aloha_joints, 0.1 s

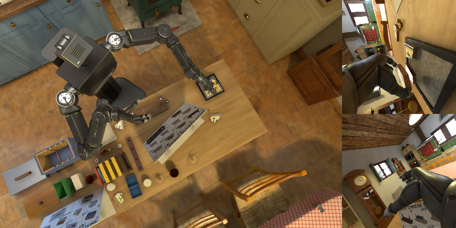R joints 74 35 -37 129 35 -66 119, 489 -24 1331, 37 92 -11, 90 -32 29, 81, tips 13 -10 103, 18 89 104, 3 90 105, -11 90 102, -24 88 86. L joints 65 58 -75 81 26 -37 -3, 679 422 918, 47 64 -60, -80 59 0, 46, tips 12 1 105, 12 -78 105, 5 -38 53, -8 -36 47, -18 -35 43. Torso joints 699. Base. Camera 696 -98 2203, -10 14 -98, 82 58 0
[1.129, 1.007, -1.308, 1.412, 0.446, -0.641, -0.045, 0.57, 0.012, 0.001, 0.105, 0.012, -0.078, 0.105, 0.005, -0.038, 0.053, -0.008, -0.036, 0.047, -0.018, -0.035, 0.043, 1.300, 0.607, -0.650, 2.248, 0.608, -1.157, 2.075, 1.00, 0.013, -0.010, 0.103, 0.018, 0.089, 0.104, 0.003, 0.090, 0.105, -0.011, 0.090, 0.102, -0.024, 0.088, 0.086, 0.699, 0.000, 0.000, 0.000]

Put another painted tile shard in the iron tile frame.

[1.089, 0.911, -1.268, 1.343, 0.296, -0.782, 0.110, 0.38, 0.013, -0.023, 0.105, 0.014, -0.055, 0.105, 0.005, -0.038, 0.053, -0.008, -0.035, 0.047, -0.018, -0.035, 0.043, 1.300, 0.607, -0.650, 2.249, 0.608, -1.157, 2.075, 1.00, 0.013, -0.010, 0.103, 0.018, 0.089, 0.104, 0.003, 0.090, 0.105, -0.011, 0.090, 0.102, -0.024, 0.088, 0.086, 0.699, 0.000, 0.000, 0.000]
